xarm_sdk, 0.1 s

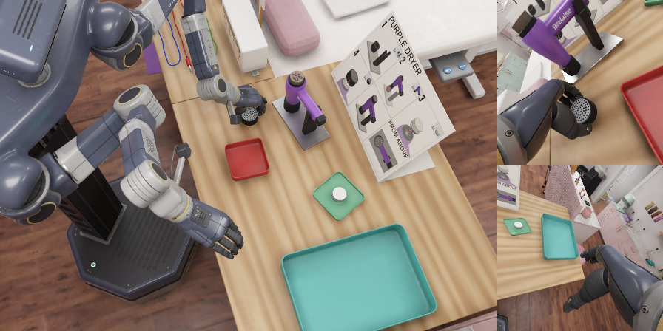R 473 -135 390, 0 0 -100, 100 0 0, 96, tips 15 -12 123, 21 106 124, 4 106 125, -13 107 122, -28 104 102. L 381 361 20, -1 0 -100, -72 -69 1, 54, tips 15 -12 124, 22 -81 125, 4 -81 125, -12 -74 122, -28 -76 109. Base. Camera 643 -412 1450, -13 39 -91, 94 34 1
right.set_servo_cartesian([473.2, -135.5, 390.5, -179.8, 0.1, 90.0])
right.set_gripper_position(850)
right.move_thumb(14.9, -12.0, 123.1)
right.move_index(21.1, 105.6, 124.2)
right.move_middle(3.9, 106.3, 125.3)
right.move_ring(-12.6, 106.7, 121.6)
right.move_little(-28.1, 104.4, 102.2)
left.set_servo_cartesian([381.2, 360.9, 20.1, 179.6, 0.2, -46.5])
left.set_gripper_position(479)
left.move_thumb(14.9, -11.7, 124.3)
left.move_index(21.7, -81.0, 125.4)
left.move_middle(3.8, -80.5, 125.1)
left.move_ring(-12.3, -74.0, 121.8)
left.move_little(-27.7, -75.9, 109.2)
base.move(0.0, 0.0, 0.0)

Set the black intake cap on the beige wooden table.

right.set_servo_cartesian([473.5, -135.6, 390.5, -179.9, 0.1, 90.0])
left.set_servo_cartesian([381.5, 361.0, 20.3, 179.6, 0.3, -46.5])
left.set_gripper_position(531)
left.move_thumb(14.9, -8.7, 124.3)
left.move_index(21.7, -85.0, 125.4)
left.move_middle(3.8, -84.6, 125.1)
left.move_ring(-12.3, -79.0, 121.8)
left.move_little(-27.7, -80.9, 109.2)
base.move(0.0, -0.1, 0.0)
